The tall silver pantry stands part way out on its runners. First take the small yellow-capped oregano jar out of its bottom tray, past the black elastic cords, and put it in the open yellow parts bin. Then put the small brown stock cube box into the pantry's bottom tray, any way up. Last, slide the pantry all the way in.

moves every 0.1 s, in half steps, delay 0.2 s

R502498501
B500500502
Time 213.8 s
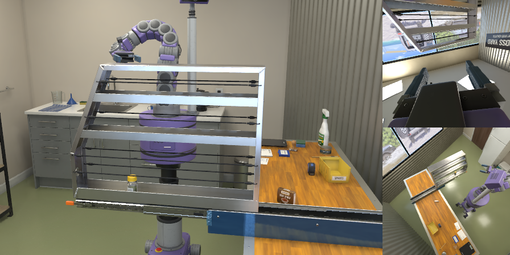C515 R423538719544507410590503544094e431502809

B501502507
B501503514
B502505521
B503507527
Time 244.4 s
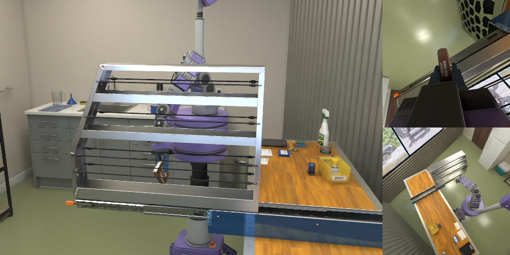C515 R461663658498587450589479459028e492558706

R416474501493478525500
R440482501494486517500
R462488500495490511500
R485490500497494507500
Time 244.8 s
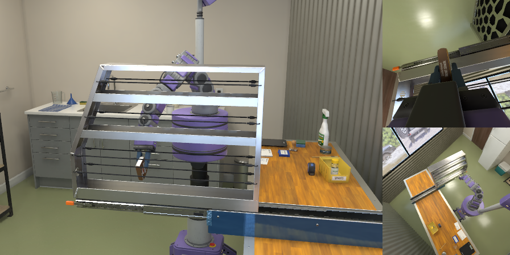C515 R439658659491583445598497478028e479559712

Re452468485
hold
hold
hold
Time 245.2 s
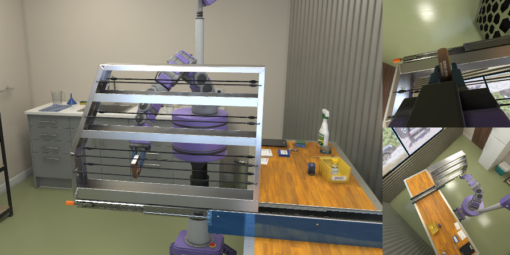C515 R436656658489581443598500482028e470555712

hold
R504496502
hold
R504498502
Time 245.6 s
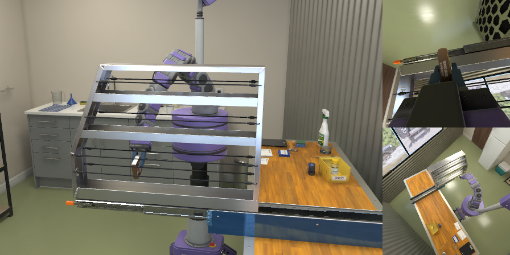C515 R436657658490582444598500482028e469554712

R506498501
hold
hold
hold
R500496485e478498490
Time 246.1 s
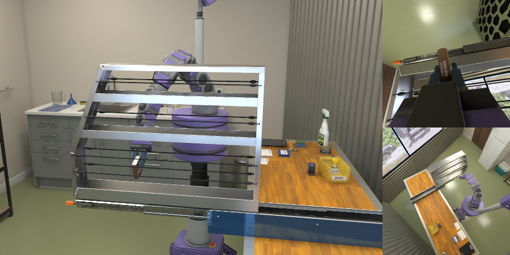C515 R437658658490582444598500482028e469554712

R496498465
R489500456
R489492451499502502500
R492476459497502503500
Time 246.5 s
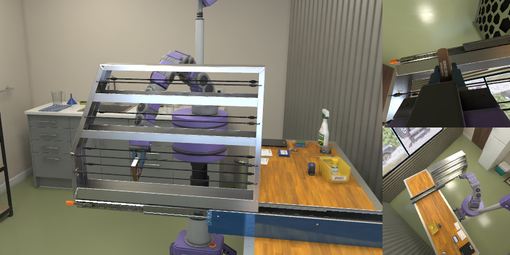C515 R436658653491582444598500483028e465555710

R495460467492500503500
R496462470488500503500
R496472461483500503500
R494486451476500504500e486528487
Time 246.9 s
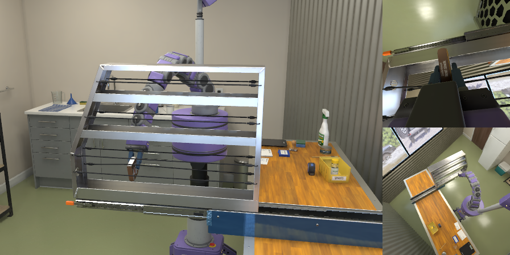C515 R434653643489580441598500482028e463554708

R493496444471500506500
R480496438468500507500e474548486
R485500442469500506500
R493524457475500506500
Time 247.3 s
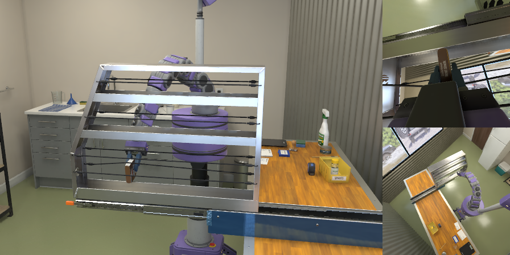C515 R433653632487569429598500482028e463559706

R495538478487500505500
R501542494
R504546502
R503536503
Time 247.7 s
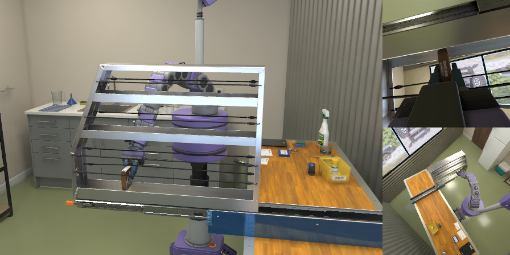C515 R431661624485557419598500482028e456574703

R503526503500500500516
R505512504
hold
hold
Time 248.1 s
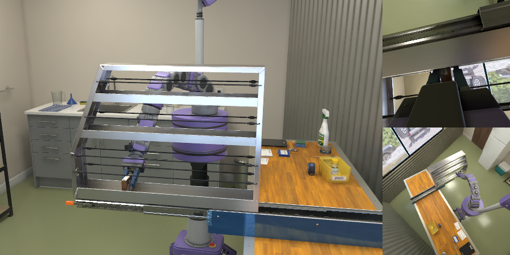C515 R431667624486557419598500482038e455579703

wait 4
R501496503
hold
hold
hold
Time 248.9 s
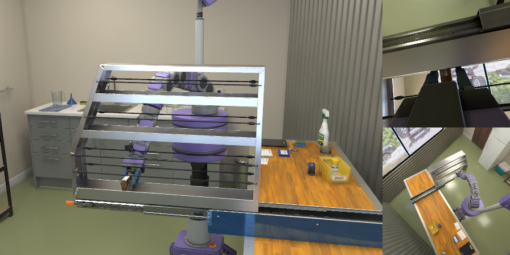C515 R431667624486557419598500482044e455579703

R505484513
R507468527
R511452549e519450522
R507442567500500500460
R474444572500498500460
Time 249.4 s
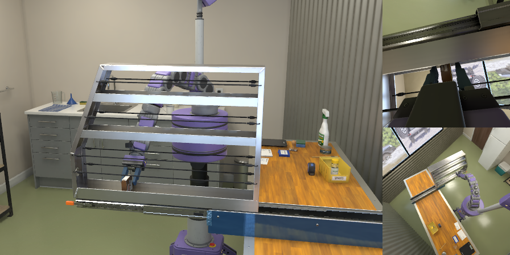C515 R431664627485557419598500482044e456576704

R436452563503498499460
R409460555
R397464548503500499500
R395466542504500500500
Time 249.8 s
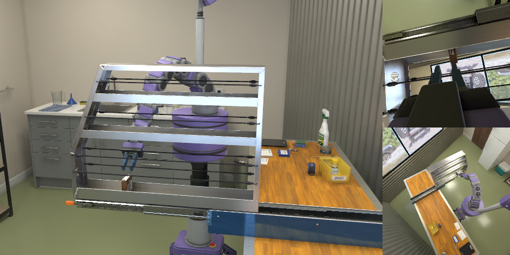C515 R425653641485558420598500482023e453563713

R396466540504500500500
R396466540
R394462535502500501500
R393460517
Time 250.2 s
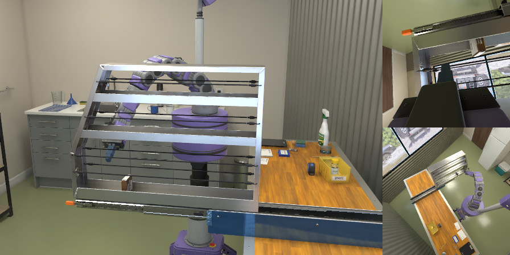C515 R402646650486561422598500483000e436560725

R396462501
R416470482e460538497
R440474464e477544478
R454480451e484556467
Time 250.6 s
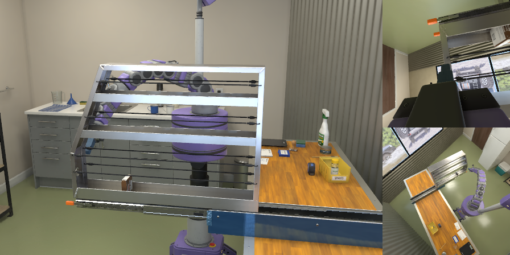C515 R378639654487562423599500483000e421562734

R485486442e504550453
R517492438e523536449
R544492452499500502500e533506458
R557494476e540482470
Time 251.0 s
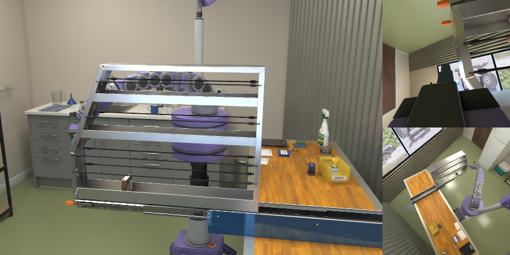C515 R367636644487562423599499483000e418572728

R572494487497496501500e543474478
R596494482500490500500
R623494477500484500500
R636494472500480500500
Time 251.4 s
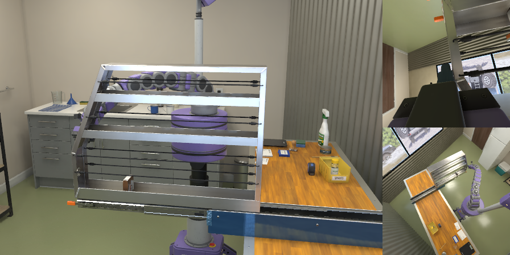C515 R376636638487561422599500484000e426568722

R639496471502480501500
R634498471502480501500
R634498471501478498500
R636500472501478498500
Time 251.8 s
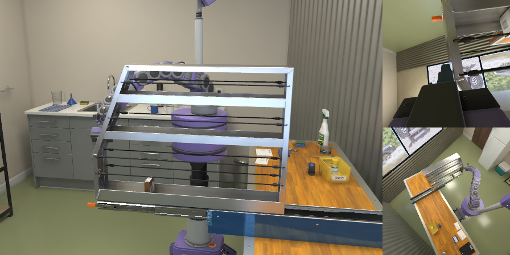C515 R401635633496561421600500495000e436560720

R636500472500478500500
R636500472500478500500
R636500472500478500500
R636500472500478500500
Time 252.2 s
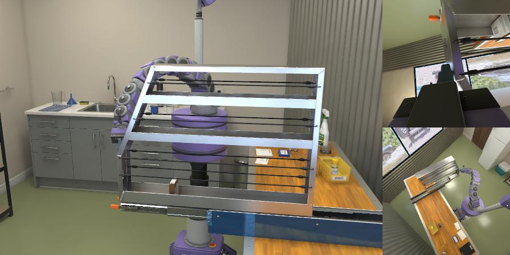C515 R428635629508561421600500510000e446555717

R636500472501478498500
R639500471501478498500
R638500473500478500500
R638500473500478500500
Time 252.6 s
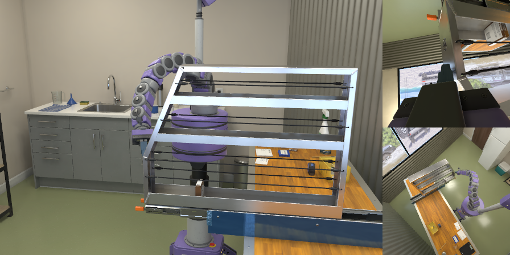C515 R455635624519562423597500524000e457553712

R635500474501480498500
R630500476501480498500
R617500479500484500500
R606500480500486500500
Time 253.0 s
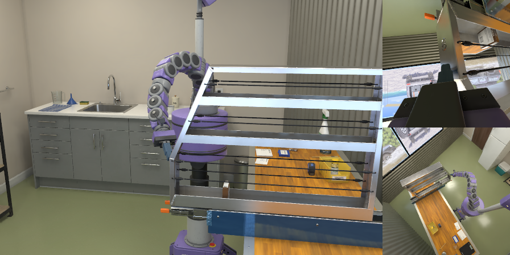C515 R482635619529562427593500537000e469551705

R595500484500488500500
R588500485498490499500
R583498487498492499500
R574498488500494500500
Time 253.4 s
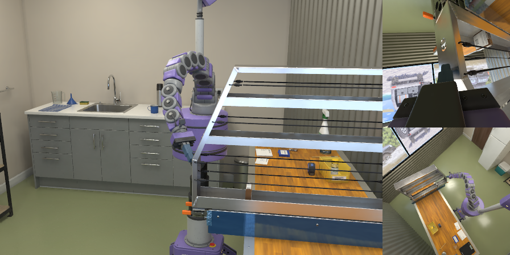C515 R503635615536562430589500546000e481551700

R559498492500494500500
R544498496
R534498498
R532498497
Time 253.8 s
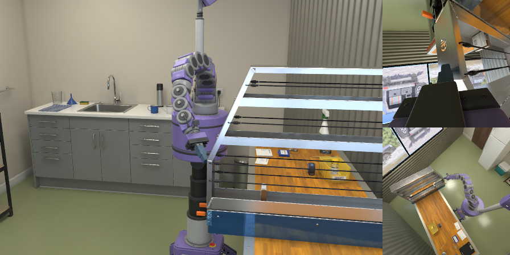C515 R517635613539562431587501550000e490552697

R534498498
R532498497
R532498497
hold
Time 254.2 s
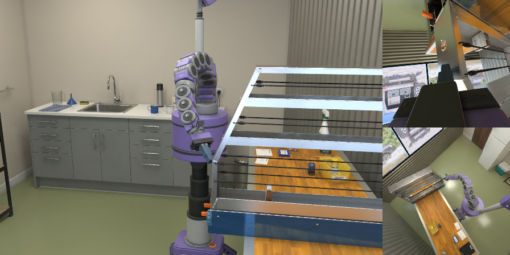C515 R521635612538562431587500549000e493552696

hold
R514498504
R492498514501494498540
R460492535500496500540
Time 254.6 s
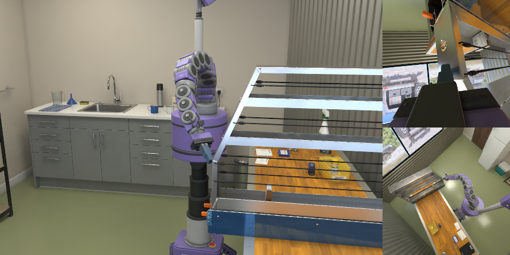C515 R521635612538562431587501548000e493552697

R428480553498498499540
R422470565499500497540
R432472568501500498533
R451476550502498501500
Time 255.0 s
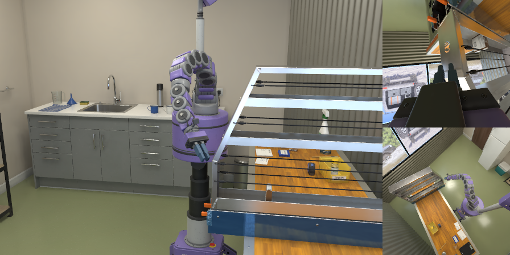C515 R511633620539561431587500550022e480548706

R468484532
R485494518
hold
hold
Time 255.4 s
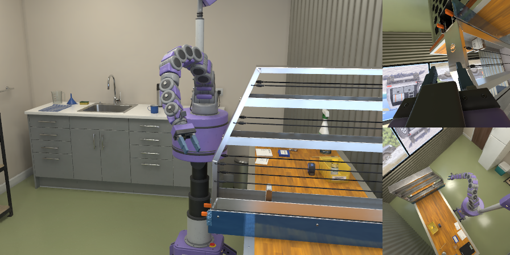C515 R502629629539562432587500550050e473544712

hold
hold
hold
hold
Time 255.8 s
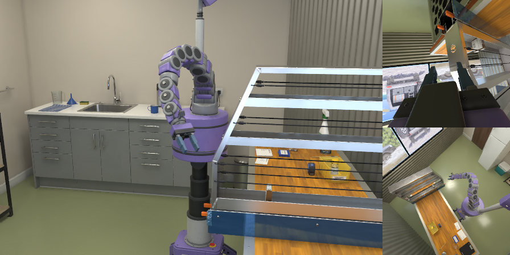C515 R501629630540562432586500550050e473544712

hold
hold
hold
hold
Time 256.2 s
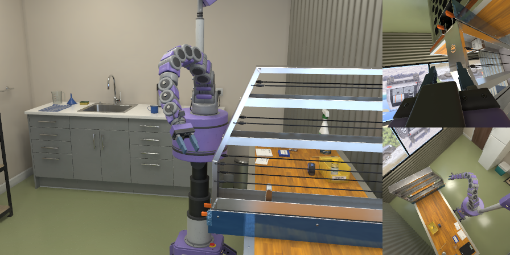C515 R501629630540562432586500550050e473544712

hold
hold
hold
hold
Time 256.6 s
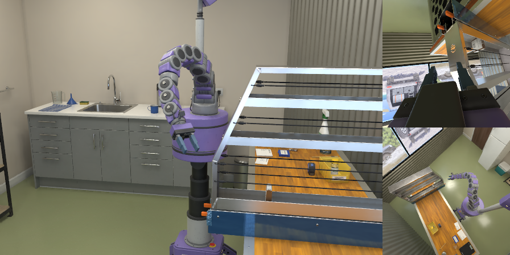C515 R501629630540562432586500550050e473544712

done
